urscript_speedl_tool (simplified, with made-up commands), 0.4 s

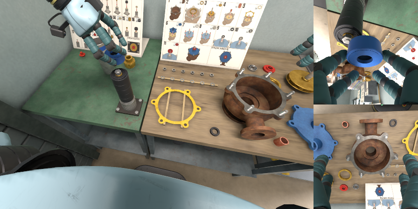R 365 167 211, 0 100 0, -98 0 21, 112, tips 19 -66 131, 19 66 131, -19 66 131, -19 -66 131. L -109 219 317, 50 87 6, -11 0 99, 49, tips 19 31 131, 19 -34 132, -19 -19 129, -19 19 129. Base. Camera 1287, 0 85 53, 100 0 0

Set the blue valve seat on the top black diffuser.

right: speedl(in_tool([0.000, 0.000, 0.000, 0.00, 0.00, 0.00]), a=5)
right: rq_move(0)
right: set_thumb([0.000, 0.000, 0.000])
right: set_index([0.000, 0.000, 0.000])
right: set_middle([0.000, 0.000, 0.000])
right: set_ring([0.000, 0.000, 0.000])
left: speedl(in_tool([0.006, -0.046, 0.013, -0.15, 0.01, -0.26]), a=5)
left: rq_move(177)
left: set_thumb([0.000, 0.000, 0.000])
left: set_index([0.000, 0.000, 0.000])
left: set_middle([0.000, 0.000, 0.000])
left: set_ring([0.000, 0.000, 0.000])
set_base([0.000, 0.000, 0.000])
